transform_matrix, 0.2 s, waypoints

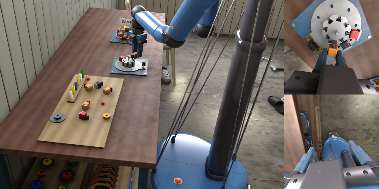R 178 -493 108, 0 0 -100, -94 -33 0, 94. L 409 -166 65, 0 1 -100, 81 -58 -1, 27. Base. Camera 110 1288 783, 14 -82 -55, -98 -21 5
right matrix: 0.328 -0.945 -0.001 0.178 -0.945 -0.328 0.004 -0.493 -0.004 0.000 -1.000 0.108; gripper: 0.094
left matrix: 0.581 0.814 -0.003 0.409 0.814 -0.581 0.005 -0.166 0.003 -0.005 -1.000 0.065; gripper: 0.027
base: 0.000 0.000 0.000

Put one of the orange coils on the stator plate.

right matrix: 0.328 -0.945 -0.001 0.178 -0.945 -0.328 0.004 -0.493 -0.004 -0.001 -1.000 0.108
left matrix: 0.581 0.814 0.000 0.409 0.814 -0.581 0.003 -0.166 0.003 -0.002 -1.000 0.057; gripper: 0.000
